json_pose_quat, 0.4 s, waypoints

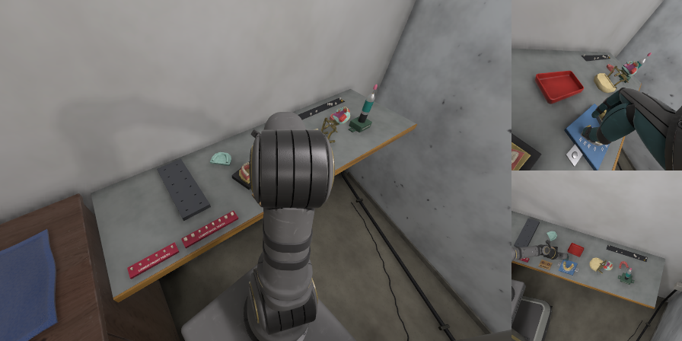R 370 -319 67, 16 1 -99, 14 -99 1, 12, tips 13 22 105, 13 57 106, 5 36 62. Base. Head -39 48. Camera 1 108 608, 52 -43 -74, -63 -78 0
{"arm": {"position": [0.370, -0.319, 0.067], "rotation": [0.000, 0.994, 0.068, 0.080], "gripper": 0.012, "thumb": [0.013, 0.022, 0.105], "index": [0.013, 0.057, 0.106], "middle": [0.005, 0.036, 0.062]}, "base": [0.000, 0.000, 0.000], "head": [-0.682, 0.830]}

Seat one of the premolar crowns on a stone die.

{"arm": {"position": [0.454, -0.248, 0.105], "rotation": [-0.011, 0.973, 0.216, 0.079], "index": [0.012, 0.056, 0.106], "middle": [0.006, 0.037, 0.061]}}
